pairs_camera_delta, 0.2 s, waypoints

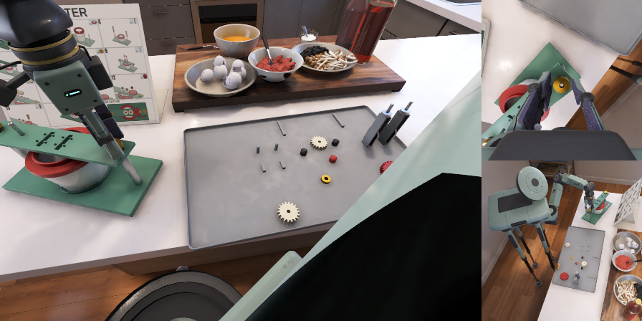R -233 -34 378, 0 64 77, 57 63 -52, 38. Base. Head -40 50. Camera 422, 0 -64 -77

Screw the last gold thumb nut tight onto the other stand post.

position x=+0 y=+0 z=+0 rotation rx=+0.0 ry=-4.1 rz=-5.0 | base forward=+0 left=+0 turn_left=+0.0 | head pan=+0.5 tilt=-0.1
